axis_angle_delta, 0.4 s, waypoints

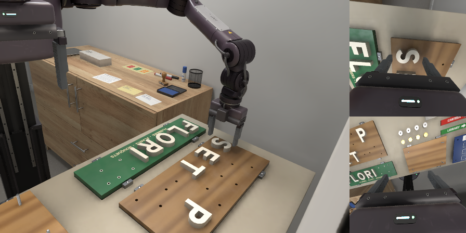R 434 -34 322, 0 0 -100, 0 -100 0, 110. L 431 522 41, 0 0 -100, 98 18 0, 84. Base. Camera 851 -98 479, -65 60 -46, 65 76 9

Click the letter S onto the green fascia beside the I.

right position: 0.0 0.0 0.0
left position: 0.0 -0.1 -2.6
base: 0.0 0.0 0.0
